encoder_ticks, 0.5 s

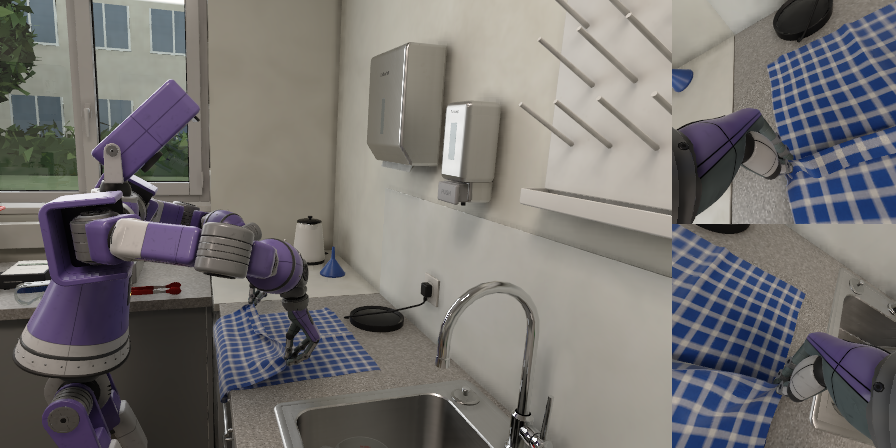R joints 107 44 -117 103 79 -64 73, 429 -168 974, -46 9 -88, 87 -17 -47, 0, tips 14 43 124, 22 49 125, 7 51 126, -12 47 122. L joints 71 63 -73 116 61 -82 72, 385 243 973, -39 -14 -91, -86 -31 41, 0, tips 13 -39 125, 20 -51 126, 4 -52 125, -12 -47 122. Torso joints 523. Camera 220 -1231 1524, 28 94 -19, 96 -28 4
3266,2550,720,3221,2952,1318,2883,0,14,43,124,22,49,125,7,51,126,-12,47,122,2853,2770,1214,3372,2745,1115,2871,0,13,-39,125,20,-51,126,4,-52,125,-12,-47,122,523

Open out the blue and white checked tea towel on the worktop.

3256,2546,720,3211,2947,1323,2888,0,19,73,108,19,31,116,5,40,120,-12,47,122,2848,2768,1213,3365,2738,1122,2873,0,17,-63,115,19,-36,120,5,-45,122,-12,-48,122,523
